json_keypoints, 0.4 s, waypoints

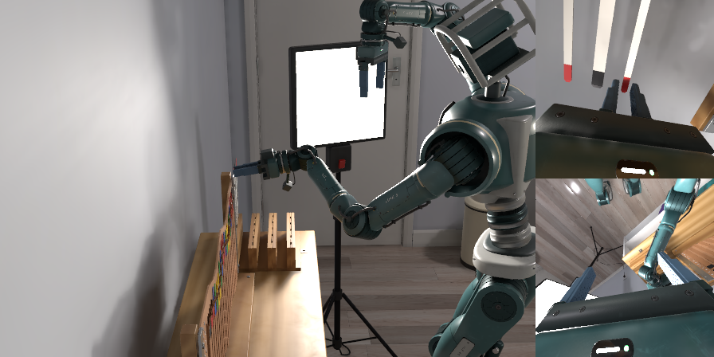R 352 -6 427, 0 0 -100, 0 100 0, 110. L 700 157 186, 86 47 -17, -48 88 0, 21. Base. Camera -302 1728 849, 47 -81 -35, -87 -49 -3
{"right": {"points": [352.4, -5.7, 546.8, 352.4, -70.5, 426.7, 352.6, 59.5, 426.8]}, "left": {"points": [596.2, 99.8, 206.3, 690.1, 174.5, 185.5, 709.6, 138.8, 185.6]}, "base": [0.0, 0.0, 0.000]}

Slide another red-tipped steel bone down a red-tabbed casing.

{"right": {"points": [352.4, -6.0, 547.1, 352.4, -70.8, 427.0, 352.5, 59.2, 427.2]}, "left": {"points": [598.1, 101.7, 207.1, 692.0, 176.3, 186.0, 711.5, 140.6, 186.0]}, "base": [0.1, 0.0, 0.000]}
